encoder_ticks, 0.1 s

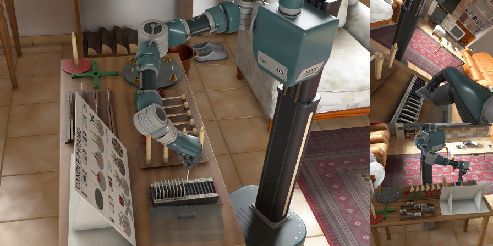R joints 84 15 -100 73 129 -81 -99, 464 66 146, -6 2 -100, -86 50 6, 0, tips 15 39 124, 24 54 126, 7 53 126, -10 42 56, -22 42 51. Torso joints 708. Base. Camera 1135 878 1155, -48 -61 -63, -80 59 5
3003,2219,905,2881,3511,1127,920,0,15,39,124,24,54,126,7,53,126,-10,42,56,-22,42,51,708,0,0,2048

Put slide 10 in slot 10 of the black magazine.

2975,2202,901,2857,3489,1134,896,0,16,48,121,22,49,123,6,48,124,-10,42,57,-22,42,51,708,0,0,2048
